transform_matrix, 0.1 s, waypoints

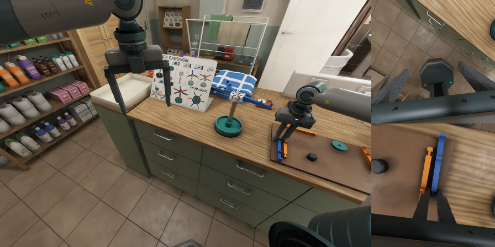R 427 -597 25, 0 0 -100, 67 74 0, 18. L 522 -17 285, 0 0 -100, 0 -100 0, 128. Base. Camera 134 -28 541, 71 -22 -67, -30 -96 0
right matrix: -0.742 0.670 0.004 0.427 0.670 0.742 -0.003 -0.597 -0.005 0.001 -1.000 0.025; gripper: 0.018
left matrix: 1.000 0.000 -0.001 0.522 0.000 -1.000 0.002 -0.017 -0.001 -0.002 -1.000 0.285; gripper: 0.128
base: 0.000 0.000 0.000

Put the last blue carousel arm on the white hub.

right matrix: -0.742 0.671 0.002 0.403 0.671 0.742 -0.001 -0.575 -0.002 0.001 -1.000 0.025
left matrix: 1.000 0.000 0.000 0.522 0.000 -1.000 0.001 -0.017 0.000 -0.001 -1.000 0.285
base: 0.000 0.000 0.001
